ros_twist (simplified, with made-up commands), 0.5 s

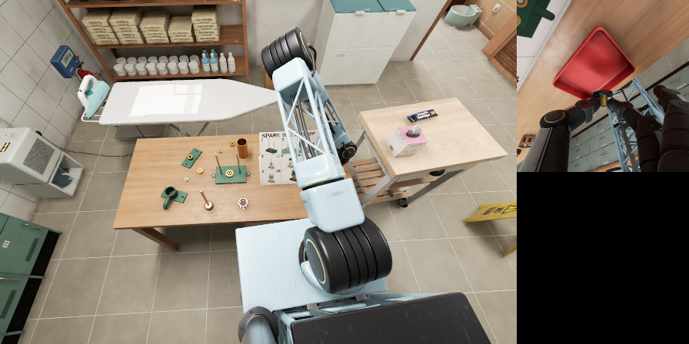R 384 -178 889, -36 19 -91, -78 -61 18, 10, tips 0 -17 176, 30 94 176, 0 17 178, -30 94 176. Base. Camera 6 194 1880, 49 -7 -87, -15 -99 0

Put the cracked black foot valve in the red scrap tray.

twist: {linear: {x: -0.001, y: -0.002, z: -0.010}, angular: {x: 0.00, y: 0.00, z: 0.00}}
gripper: {position: 0.000}
thumb: {thumb_x: 0.000, thumb_y: 0.000, thumb_z: 0.000}
index: {index_x: 0.000, index_y: 0.000, index_z: 0.000}
middle: {middle_x: 0.000, middle_y: 0.000, middle_z: 0.000}
ring: {ring_x: 0.000, ring_y: 0.000, ring_z: 0.000}
cmd_vel: {linear: {x: 0.000, y: 0.000}, angular: {z: 0.000}}
